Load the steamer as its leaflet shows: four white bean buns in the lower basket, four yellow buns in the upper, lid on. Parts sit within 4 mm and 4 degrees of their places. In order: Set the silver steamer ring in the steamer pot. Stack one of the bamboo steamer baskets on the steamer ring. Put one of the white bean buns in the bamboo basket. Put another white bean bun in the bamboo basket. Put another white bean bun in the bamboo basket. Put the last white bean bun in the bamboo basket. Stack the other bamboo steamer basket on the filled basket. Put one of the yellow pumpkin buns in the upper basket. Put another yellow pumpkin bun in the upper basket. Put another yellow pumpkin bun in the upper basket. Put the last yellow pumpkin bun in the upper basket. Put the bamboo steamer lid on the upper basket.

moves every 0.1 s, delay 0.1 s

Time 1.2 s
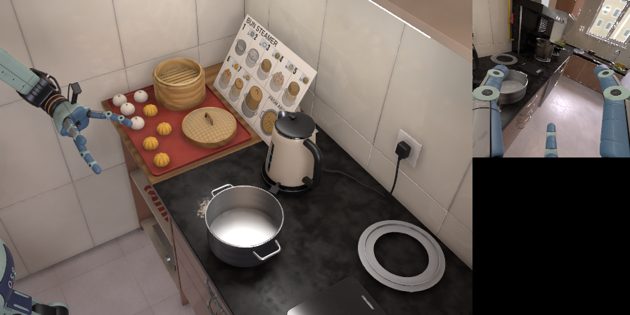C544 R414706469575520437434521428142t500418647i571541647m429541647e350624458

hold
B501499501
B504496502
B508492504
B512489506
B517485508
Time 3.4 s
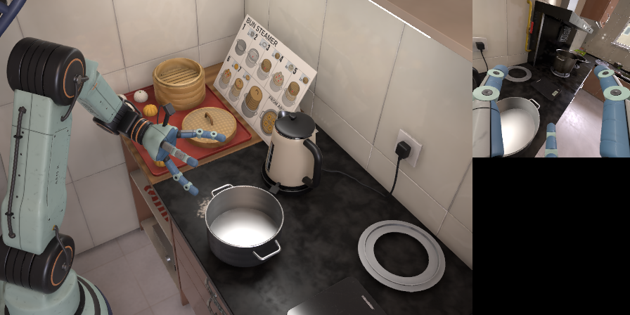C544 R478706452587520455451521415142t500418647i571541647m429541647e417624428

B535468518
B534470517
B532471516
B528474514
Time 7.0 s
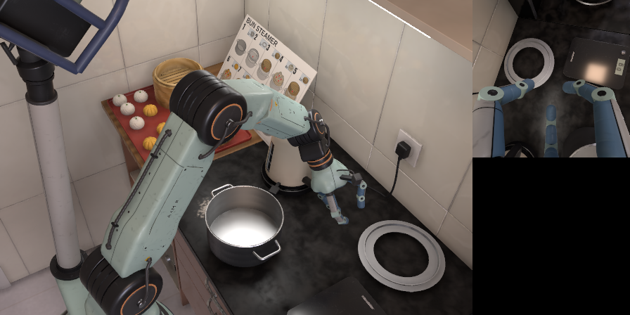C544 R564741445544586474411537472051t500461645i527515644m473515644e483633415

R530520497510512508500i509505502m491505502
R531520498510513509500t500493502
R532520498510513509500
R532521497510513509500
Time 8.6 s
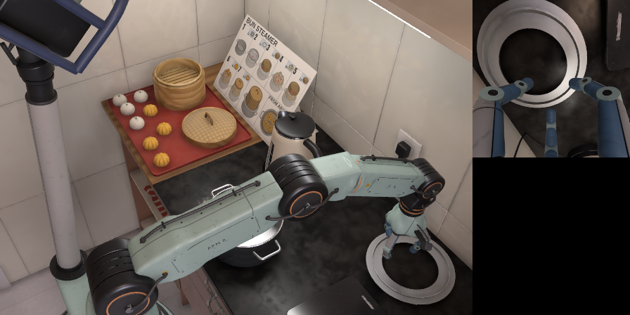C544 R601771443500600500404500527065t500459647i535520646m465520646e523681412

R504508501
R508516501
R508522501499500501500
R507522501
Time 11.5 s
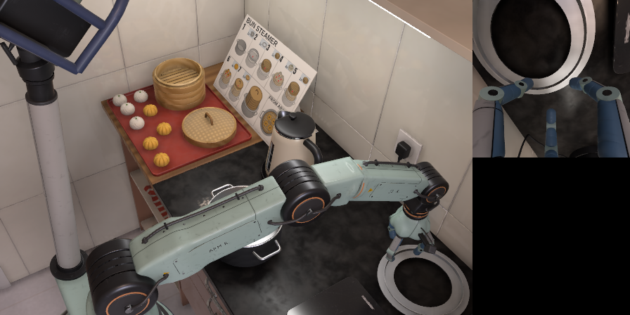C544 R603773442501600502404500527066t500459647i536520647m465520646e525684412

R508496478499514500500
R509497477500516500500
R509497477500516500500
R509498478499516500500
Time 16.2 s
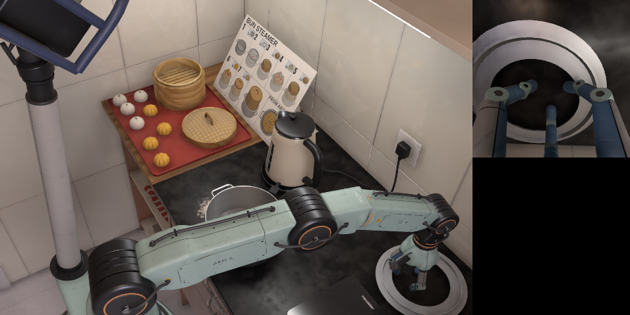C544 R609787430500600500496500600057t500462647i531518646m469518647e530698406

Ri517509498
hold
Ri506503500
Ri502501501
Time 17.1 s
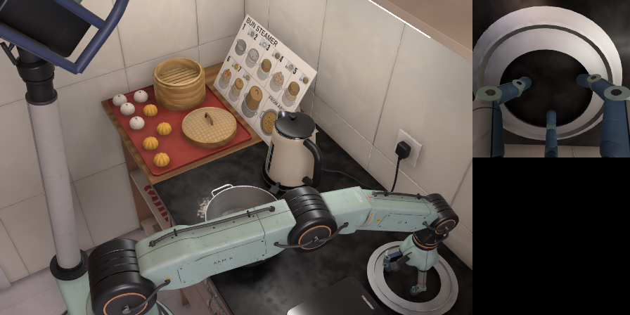C544 R609787430500600500496500600079t500455647i546526646m461523647e530698406

Rt500482499m484509499
Rt500488499i511506499m489506499
Rt500491500i511506499m492504500
Ri512506498m493504500
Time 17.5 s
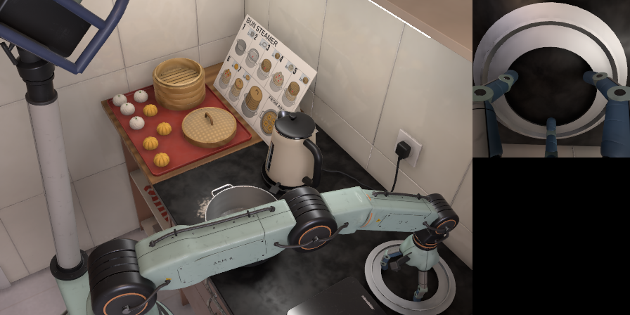C544 R609787430500600500496500600115t500433646i556533646m444533647e530698406

Rt500492500i513507497m491505499
Rt500489498i516508496m487507497
Rt500486497i518509495m484509495
Rt500482495i520510494m480511493
Rt500479493i520510493
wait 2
R498486499500499499500
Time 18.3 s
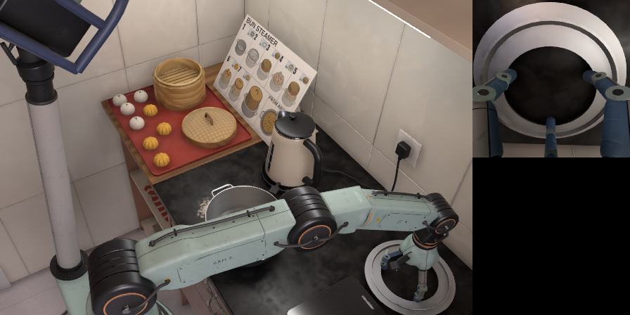C544 R609787430500600500495500600116t500431648i556532647m443531648e529698406

R494471499500498498500
R484462501500496498500
R472462502500494500500
R461467502499493502500
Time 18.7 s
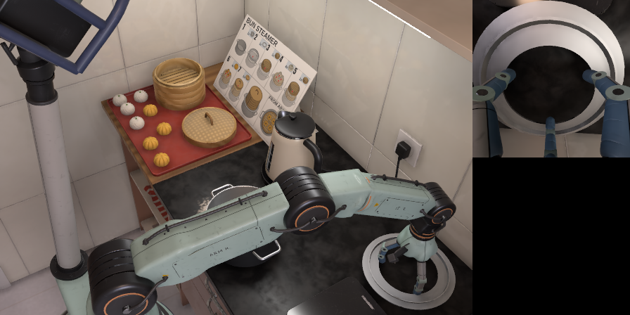C544 R604775430502600501491500600117t500430647i557531647m443531648e526683406

R453475502499492503500
R449482503499491503500
R449486503499491502500
R448488504499491502500
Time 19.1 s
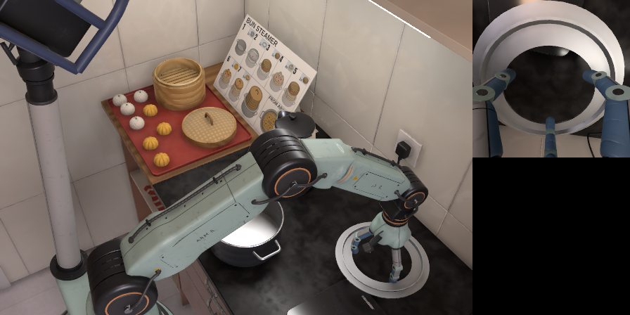C544 R584766431500600500479500598117t500429647i557531647m443531648e515660407

R447488504499490501500
R448490504499490501500
R448490505500491501500
R449490507500491501500
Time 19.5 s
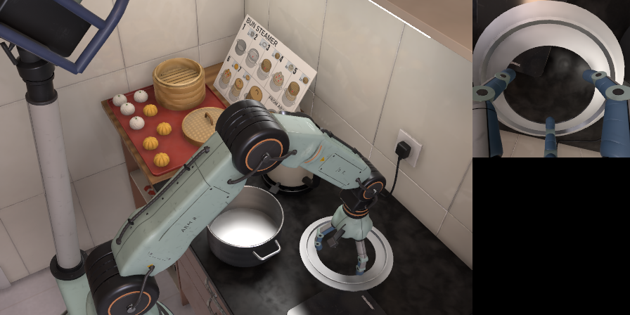C544 R561761434500600499465501594117t500429647i557531647m443531648e502643407

R449489508500490501500
R449489509499490501500
R450489511499491501500
R451488514500491501500
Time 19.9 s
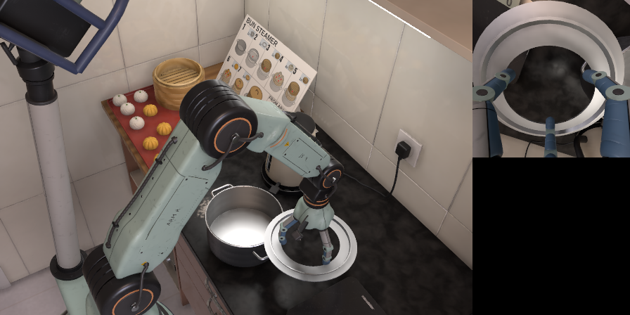C544 R538756437500600498452502588117t500429647i557531647m443531648e488632406

R452488515500491501500
R452488517500492501500
R452487519501492501500
R456489519501492501500
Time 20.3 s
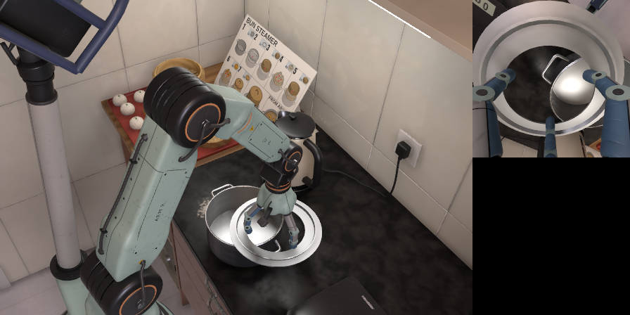C544 R517751445501600498441502581117t500429647i557531647m443531648e475625405

R459491518501493501500
R465497516501495501500
R473502512501497501500
R485503507
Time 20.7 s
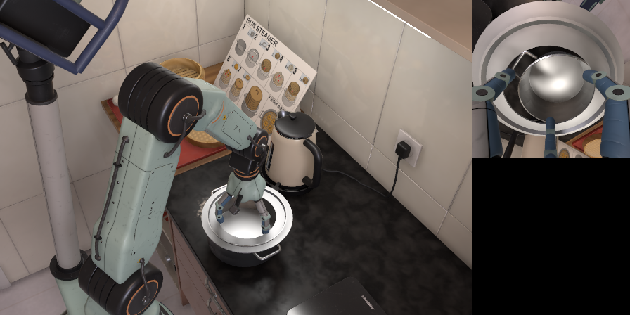C544 R500749452501600500433501575117t500429647i557531647m443531648e466622404

hold
R500499501
hold
hold
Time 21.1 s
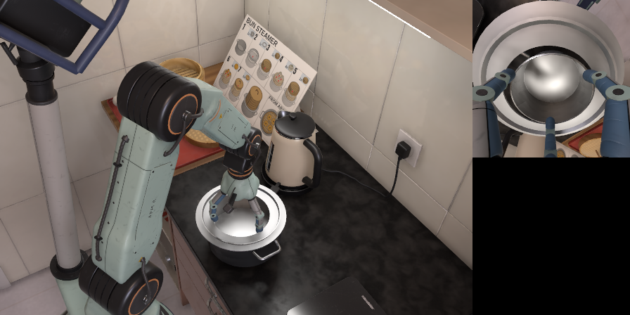C544 R497749453500600500433500574117t500429647i557531647m443531648e465622404

hold
R502506509500499500500
R504513519501499501500
R506517525
R505517524
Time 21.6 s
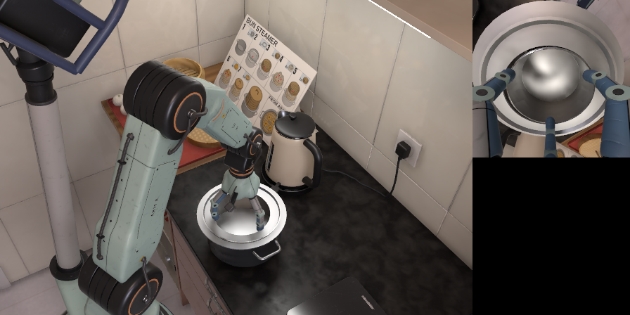C544 R498752457499600501433499574117t500429647i557531647m443531648e468624409

R503517517501500500500
R502517510
R501514505
R501510502
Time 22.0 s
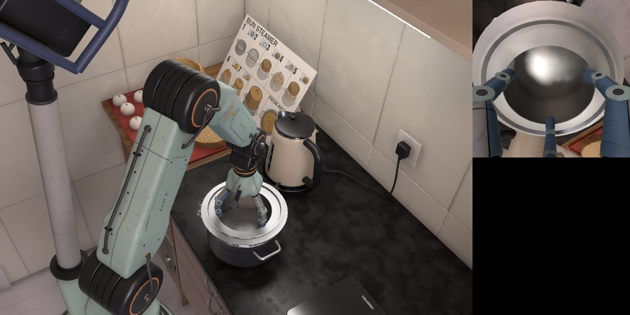C544 R500761465499600501432498574117t500429647i557531647m443531648e473630418

R500507500
R500505500
R500503500
Rt500501499i508510498m488511496
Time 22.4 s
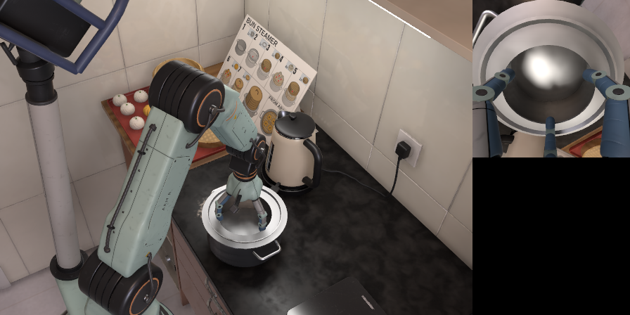C544 R500764466499600502432498574117t500429647i557530647m444530648e474631419

Ri509513498m485514495
Rt500500498i510516496m483517493
Rt500495498i512517494m483516493
Rt500490499i516517493m482515493
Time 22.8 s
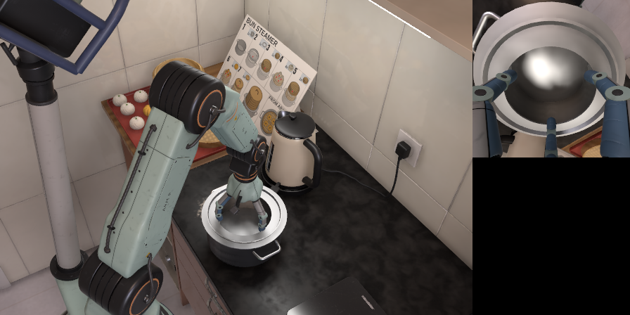C544 R500764465499600502433498574117t500433647i557534648m443534648e474631419

Rt500491499i518514492m481513492
Rt500502500i494492499m506494499
Rt500511499i494490499m506493499
Ri494491500
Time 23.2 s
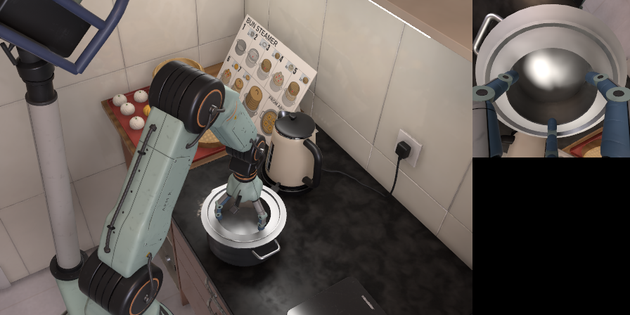C544 R500764465499600502433499574117t500435647i556536647m443535647e474631420

R500501500
hold
hold
hold
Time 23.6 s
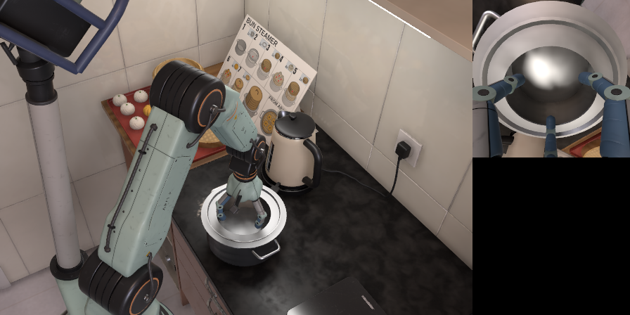C544 R500765466499600502433498574098t500445646i550527647m448529647e474632420

hold
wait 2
R500487500t500509500i489496500m511495500
R500473500
R500465500t500508500i489496500m511495500
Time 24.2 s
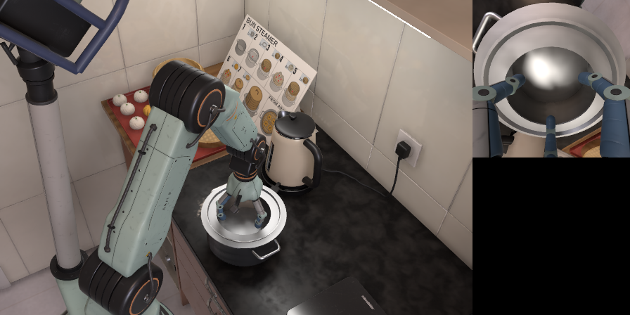C544 R500763466499600501433498574094t500447646i549526647m450528647e474631419

R500467500t500509500i491495500m510494500
R500479501i490494499m510494499
Rt500503500i497498500m503498500
R500500500t500506499i492496498m508496498
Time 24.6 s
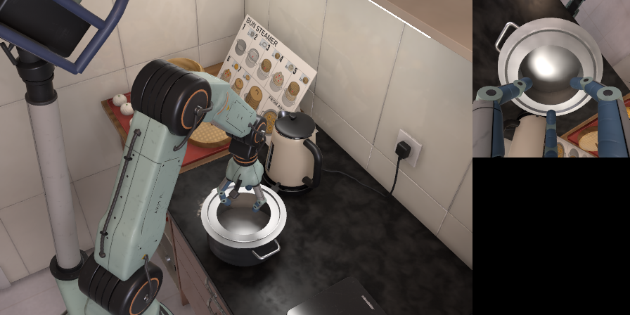C544 R500750466499600502432498574066t500459646i535520647m464521646e469625412

Rt500517496i480489493m520489494
Rt500504499i495497499m505497499
Rt500495501i506503502m495503502 B499502500
B499504500
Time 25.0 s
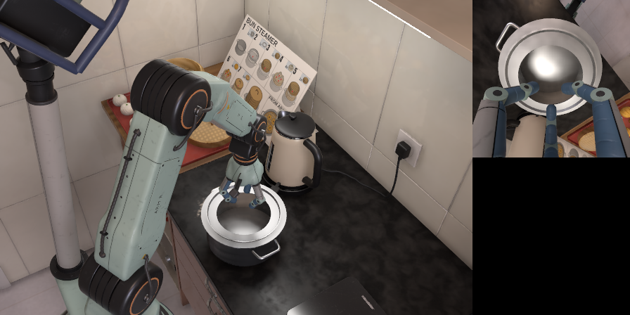C544 R500750466499600502432498574037t500471644i521513643m478513643e469625412

B498507500
B497510500
B496513500
B496516500
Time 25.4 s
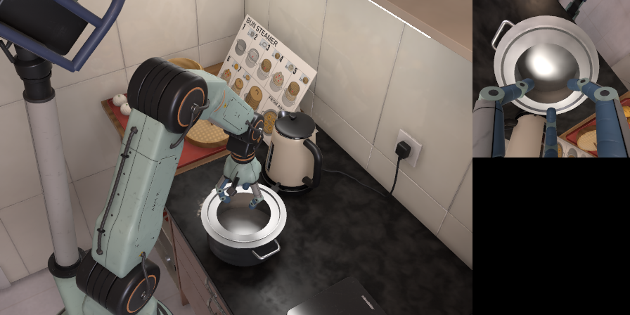C544 R498750467499600502432498574061t500461646i533519647m467519647e466625414

B495518500
B494521500
B493523500
B493525499
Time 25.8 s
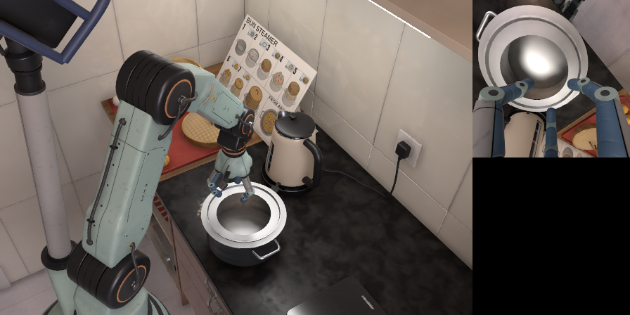C544 R492750473499600502432498574061t500461646i533519647m467519647e461625419

B492527499
B491530500
B491532500
B491534500
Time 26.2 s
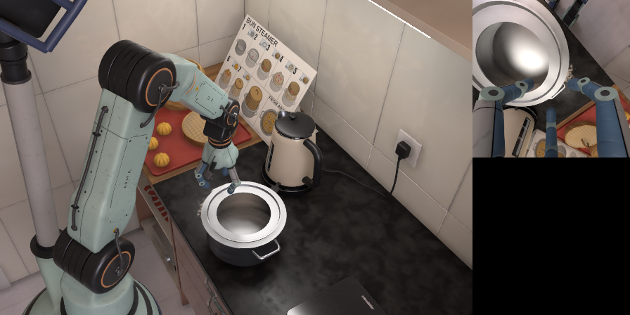C544 R483750481499600502433498574061t500461646i533519647m467519647e451625427

B490535500
B489536500
B489536499
B489537499
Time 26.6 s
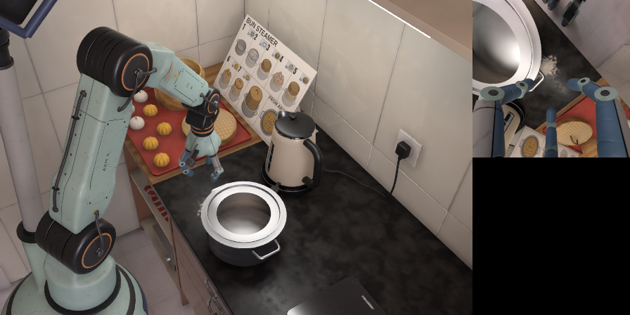C544 R471750493499600502433498574061t500461646i533519647m467519647e440625438

B489539500
B489540500
B489540500
B489539500
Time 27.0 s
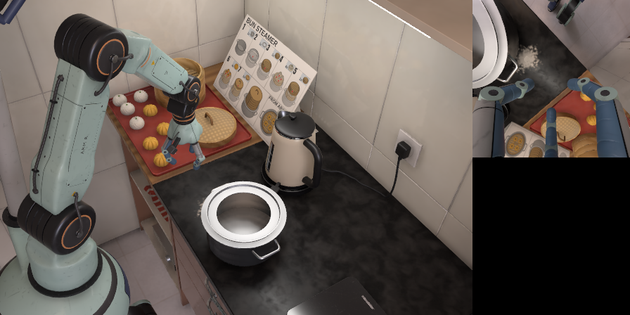C544 R459750504499600502433498574061t500461646i533519647m467519647e427625450

B489538500
B489539499
B489538499
B489537500
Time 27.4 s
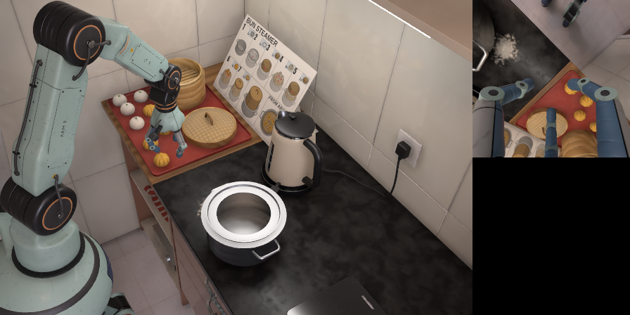C544 R446750516499600502433498574061t500461646i533519647m467519647e414625463

B490535500
B490535500
B490533500
B491531500
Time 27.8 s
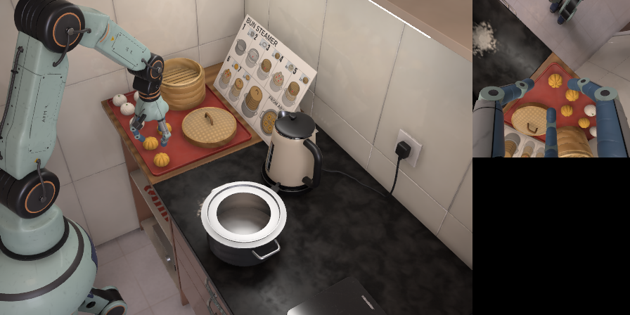C544 R433750528499600502433498574061t500461646i533519647m467519647e402625474

B492530499
B492529499
B492526500
B493523500
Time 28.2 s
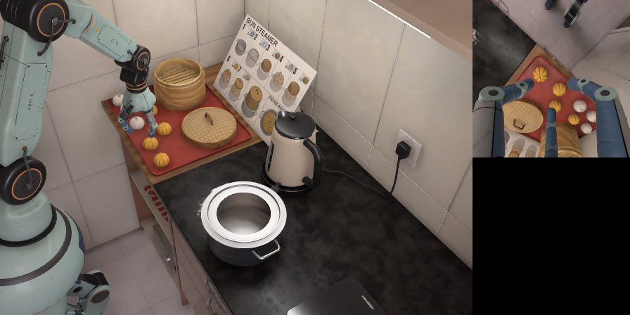C544 R424750537499600502433498574061t500461646i533519647m467519647e392625484

B494521500
B495519500
B496516500
B496513500
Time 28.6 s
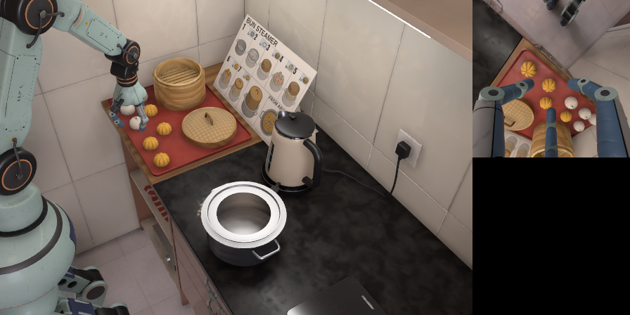C544 R416750544499600502433498574061t500461646i533519647m467519647e384625490

B497510500
B498508500
B498505500
hold
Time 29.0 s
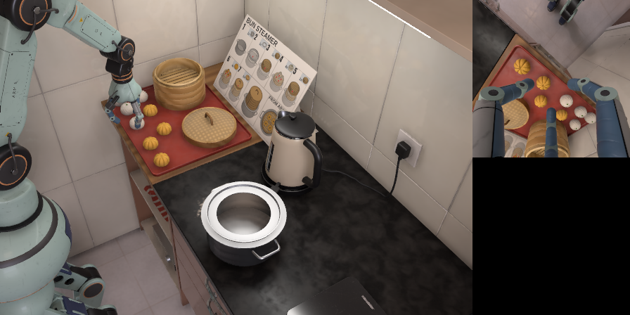C544 R413750547499600502433498574061t500461646i533519647m467519647e381625494

hold
hold
hold
hold
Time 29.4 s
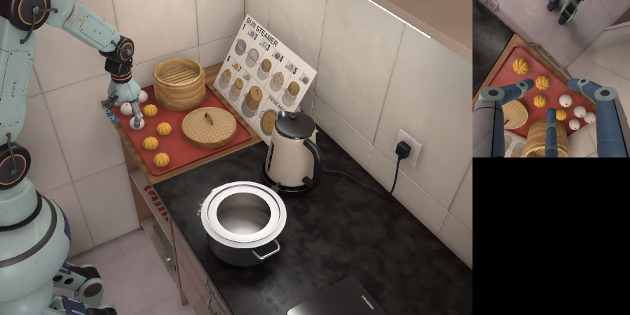C544 R412750548499600502433498574061t500461646i533519647m467519647e380625494

hold
hold
R502500505502505499500
R504501511503510498500
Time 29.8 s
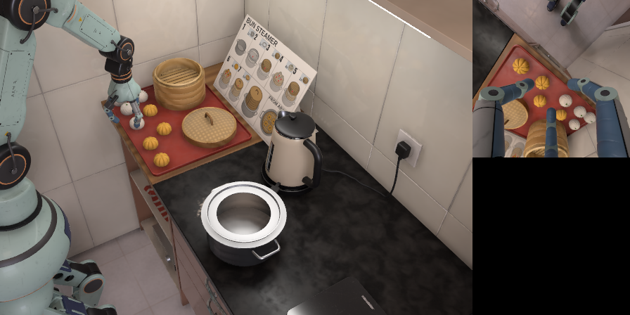C544 R412750548499600502433498574061t500461646i533519647m467519647e380625494

R504501515504513497500
R505501516505515496500
R505500515506516496500
R505500515507517497500
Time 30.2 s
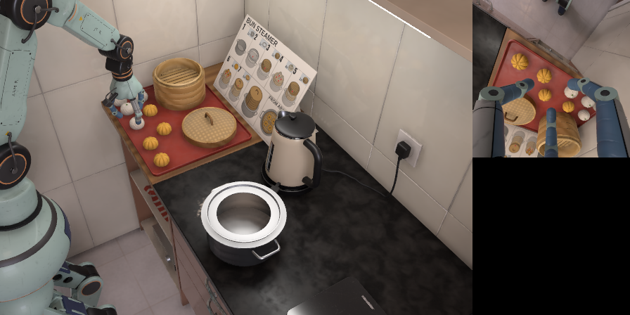C544 R414750554504600507448496585061t500461646i533519647m467519647e380626495

R505501516507517497500
R505501516507516498500
R505500514508516498500
R505501513508516499500
